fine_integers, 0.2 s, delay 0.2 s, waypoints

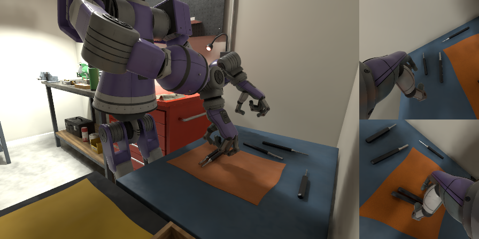R 386 1 891, -33 1 -94, 94 -3 -34, 26, tips 16 19 107, 16 76 107, 6 43 74, -10 40 66. L 409 209 962, -1 -1 -100, -97 -23 1, 26, tips 17 -18 107, 16 -75 108, 6 -44 74, -10 -40 66. Base. Camera 656 -509 1156, -61 74 -28, 77 64 1
38606,146,89063,-20677,-19981,3437,2579,1637,1865,10699,1621,7563,10730,647,4325,7391,-995,4037,6577,40916,20944,96225,24551,-19450,11,2620,1664,-1809,10656,1624,-7493,10772,617,-4365,7398,-982,-4048,6552,0,0,0

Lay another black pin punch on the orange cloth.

38215,-7826,93261,-20827,-21205,2425,2572,1624,1820,10717,1579,7567,10726,647,4330,7466,-1000,4018,6531,43199,18538,93506,28375,-13541,-90,2623,1658,-1795,10655,1596,-7494,10763,620,-4371,7319,-982,-4073,6593,44,43,1
